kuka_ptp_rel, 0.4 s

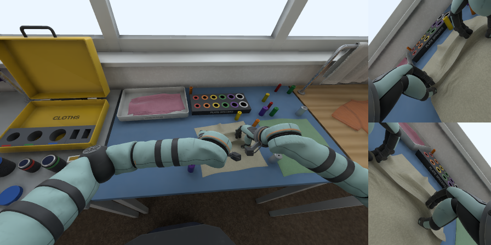R joints 18 66 -15 133 61 -87 75, 452 -293 13, 1 0 -100, 100 3 1, 32, tips 12 17 104, 18 61 105, 3 62 105. L joints 75 5 -68 95 65 -126 130, 445 -135 12, 0 0 -100, -100 7 0, 0, tips 13 -35 103, 18 -47 104, 4 -47 104. Torso joints 151. Base. Head -8 38. Camera 207 -14 493, 60 -11 -79, -14 -99 3

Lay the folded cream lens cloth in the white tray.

R: PTP_REL {A1 0.11, A2 -0.16, A3 -0.20, A4 -0.01, A5 -0.15, A6 -0.11, A7 0.10}
R: GRIP(23.4)
R: SET_thumb({thumb_x 0.2, thumb_y 3.9, thumb_z 0.1})
R: SET_index({index_x -0.1, index_y -4.3, index_z 0.1})
R: SET_middle({middle_x -0.1, middle_y -4.4, middle_z -0.3})
